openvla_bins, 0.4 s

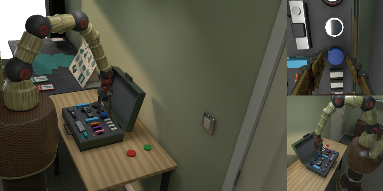R -264 101 2005, -11 87 48, 88 -14 46, 53. Base. Camera 1209, 10 -87 -48

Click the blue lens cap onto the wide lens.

127 128 128 128 129 127 24 128 128 128
